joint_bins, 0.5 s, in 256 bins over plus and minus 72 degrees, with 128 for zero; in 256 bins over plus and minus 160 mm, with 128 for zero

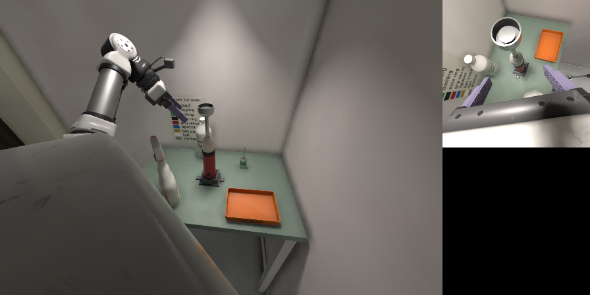R joints -105 104 57 57 62 107 53, 479 528 1280, 54 -22 -82, -38 -93 0, 110. Torso joints 670. Base. Head 46 35. Camera 233 62 1479, 57 59 -57, 72 -69 0

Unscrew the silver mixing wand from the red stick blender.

128 128 128 129 128 128 127 255 128 132 125 127 128 128
